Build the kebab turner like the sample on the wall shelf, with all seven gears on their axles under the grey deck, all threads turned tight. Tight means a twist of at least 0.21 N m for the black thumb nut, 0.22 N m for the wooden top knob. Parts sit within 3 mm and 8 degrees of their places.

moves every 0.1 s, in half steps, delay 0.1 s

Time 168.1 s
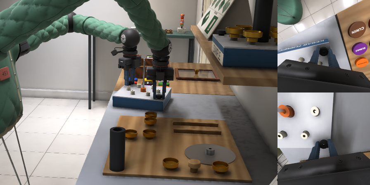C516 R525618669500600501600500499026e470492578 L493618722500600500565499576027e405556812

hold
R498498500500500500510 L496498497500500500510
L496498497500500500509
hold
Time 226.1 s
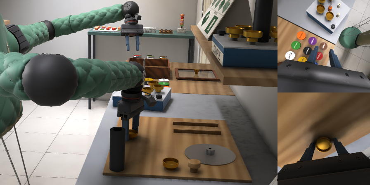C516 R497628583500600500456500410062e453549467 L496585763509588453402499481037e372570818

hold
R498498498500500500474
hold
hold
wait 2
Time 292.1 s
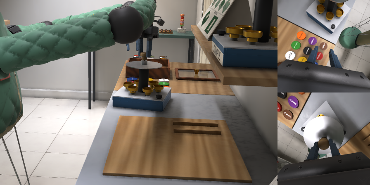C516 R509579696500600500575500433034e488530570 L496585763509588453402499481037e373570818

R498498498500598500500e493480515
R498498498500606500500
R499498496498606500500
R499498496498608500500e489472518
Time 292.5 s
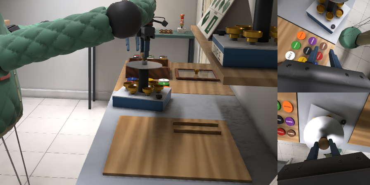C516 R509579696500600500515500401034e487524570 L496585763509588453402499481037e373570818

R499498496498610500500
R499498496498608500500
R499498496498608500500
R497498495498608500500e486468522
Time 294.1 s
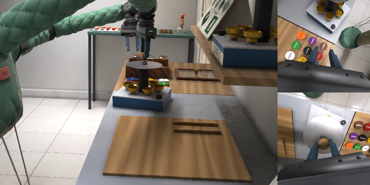C516 R509579696499600501483499599034e468489579 L496585763509588453402499481037e373570818

R494498497498608500500
R494498497500606500500e463466551
R496498497500606502500
R496498497498608502500
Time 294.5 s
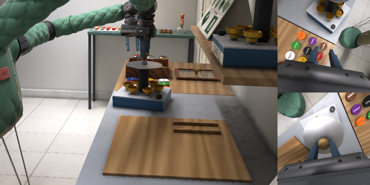C516 R509579696499600501557499582034e459479586 L496585763509588453402499481037e373570818

R496498497498608500500
R496498497498608500500
R496498497498582502500
R496498497498538502500
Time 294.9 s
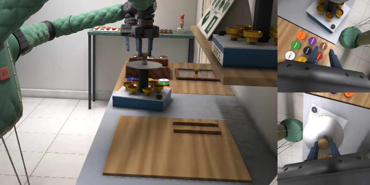C516 R509579696500600501598499519034e449471595 L496585763509588453402499481037e373570818

hold
hold
R496498497500500500512
hold
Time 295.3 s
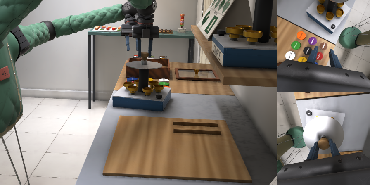C516 R509579696500600501599499511034e448471596 L496585763509588453402499481037e373570818

hold
hold
hold
R498496498500472500500
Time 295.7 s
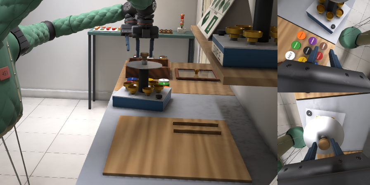C516 R509579696500600501599500510046e448471596 L496585763509588453402499480037e373570818

R498496498500430500500
R499498496502402500500e559550471
R499498496502392500500
R498496498500394500500
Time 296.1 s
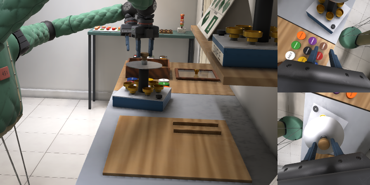C516 R509579695500600501581500558046e457477587 L496585763509588453402499480037e373570818

R496496499500392500500
R496498499500394500500
R496498497500392500500
R496498497500392500500e544560489
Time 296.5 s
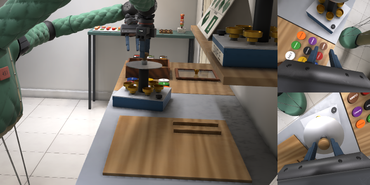C516 R509579696499600500516500599046e467488580 L496585763509588453402499480037e373570818

R498498498502392500500
R498496498502392500500
R498498498500392500500e537560498
R496498499500392500500
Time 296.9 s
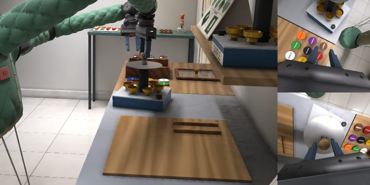C516 R509579695499600500441499581046e474498576 L496585763509588453402499480037e373570818

R496498499500394500500
R498498498500392500500e528556503
R499496496502392500500
R498496498502392500500
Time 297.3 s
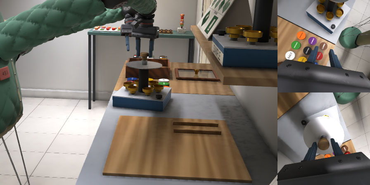C516 R509579696499600499401499516046e480508573 L496585763509588453402499481037e373570818

R496498497500392500500e523552508
R496498499500394500500
R496496499500394500500e517544509
R498498498500392500500
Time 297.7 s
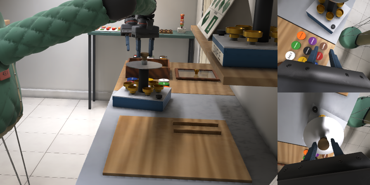C516 R509579696500600499419499441046e484516571 L496585763509588453402499481037e373570818

R498496498500394500500
R498498498502392500500e516544513
R498498498502392500500
R498498498500392500500
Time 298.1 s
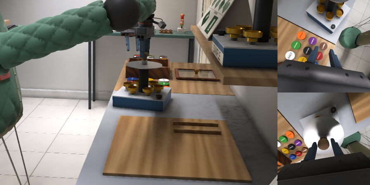C516 R509579696500600500483500401046e486523570 L496585763509588453402499481037e373570818

R498496498500390500500
R496496497500394500500e510534514
R496496497500394500500
R496498497500420500500
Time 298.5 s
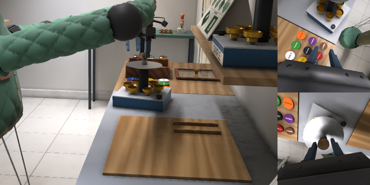C516 R509579696500600500558500419046e488530570 L496585763509588453402499481037e373570818

R498498498500462500500
hold
hold
R496498499500500500477
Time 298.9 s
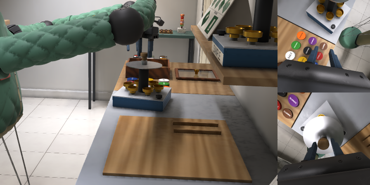C516 R509579695500600500577500437046e489531570 L496585763509588453402499481037e373570818

hold
hold
R498496498
hold
R498496498500528498500
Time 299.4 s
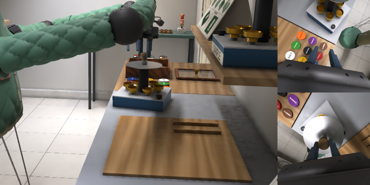C516 R509579696500600500578500437034e489531570 L496585763509588453402499481037e373570818

R498496498500570498500
R498496498500598498500e492478513
R498496498500606500500
R498496498500608500500
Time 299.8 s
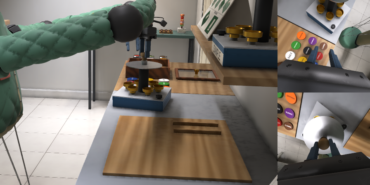C516 R509579696500600500536500407034e487527570 L496585763509588453402499481037e373570818

R499496496498608500500e491476517
R499496496498608498500
R499496496498610498500e487468518
R499496496498606500500
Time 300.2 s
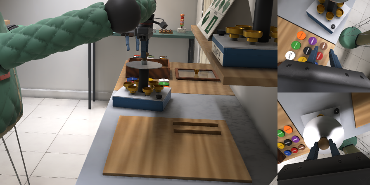C516 R509579696500600500460500408034e485520571 L496585763509588453402499481037e373570818

R499496496498608500500
R499496496498606500500e486470522
R497498495498608500500
R497498493498610500500
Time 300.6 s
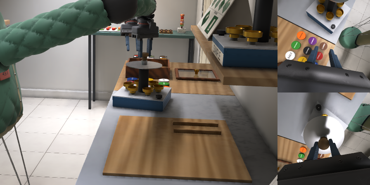C516 R509579696500600500407500462034e482512572 L496585763509588453402499481037e373570818

R497498493498610502500e482468525
R497498493498608502500
R495498495498606502500
R495498495498608502500
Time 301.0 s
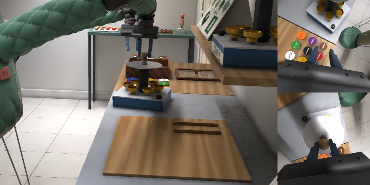C516 R509579696499600500408499540034e477503574 L496585763509588453402499480037e373570818

R495498495498608502500e476464533
R495498495498608502500
R495498495498610500500
R495496495498606500500
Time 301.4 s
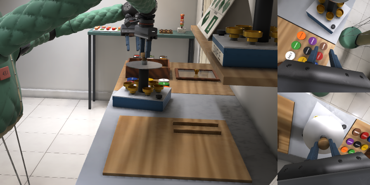C516 R509580696499600501463499593034e471493577 L496585763509588453402499481037e373570818

R495498495498608502500e467462543
R495498495498608502500
R494498497498606500500
R494498497498608500500
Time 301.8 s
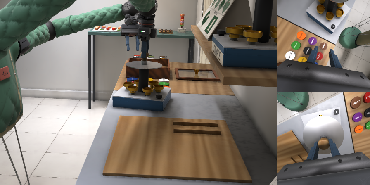C516 R509580696499600502539499592034e463483583 L496585763509588453402499481037e373570818

R494498497498608502500
R494498497498610502500
R496498497498608502500e453472567
R496496497498582502500
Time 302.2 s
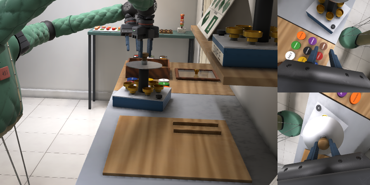C516 R509580696500600502593499537034e452473592 L496585763509588453402499481037e373570818

R496496497498540502500
hold
hold
hold
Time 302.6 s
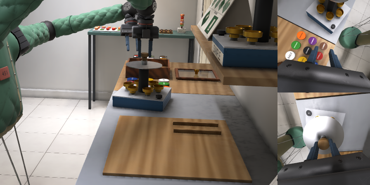C516 R509580696500600501599499510034e449471595 L496585763509588453402499481037e373570818

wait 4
R496496497500500500512
hold
hold
hold
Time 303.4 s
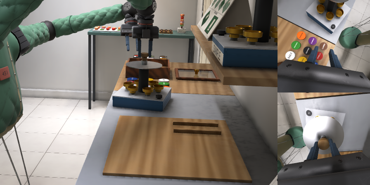C516 R509580696500600501599500511046e449471595 L496585763509588453402499481037e373570818

R496496497502490500500
R498496498502452500500
R498498498500414500500
R498500498500394500500
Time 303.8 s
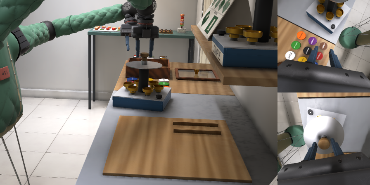C516 R509579696500600501594500533046e454475590 L496585763509588453402499481037e373570818

R498498498500392500500
R496496497500390500500
R496496497500392500500
R496496499500392500500e549562486
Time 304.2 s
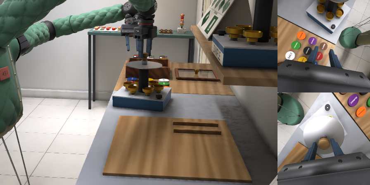C516 R509579695499600501543500590046e465485582 L496585763509588453402499481037e373570818

R498498500502394500500
R496498497502392500500
R499498496500390500500e540560492
R498498498500392500500
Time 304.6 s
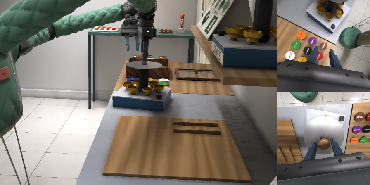C516 R509579695499600500467499594046e473496576 L496585763509588453402499480037e373570818

R496498499500392500500
R496498497500392500500
R498496498502394500500e526552502
R498496498502394500500
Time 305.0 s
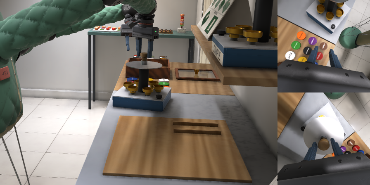C516 R509579695499600499410499544046e478505573 L496585763509588453402499480037e373570818

R498496498500390500500
R496498497500390500500
R496498497500390500500e521550507
R498498498502394500500
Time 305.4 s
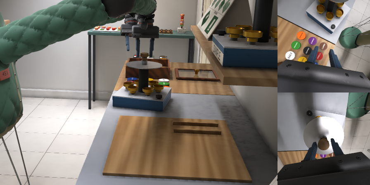C516 R509579695499600499406499467046e483514572 L496585763509588453402499481037e373570818

R498496498500392500500
R498498498500390500500e516544511
R496498499500394500500
R498496500502392500500
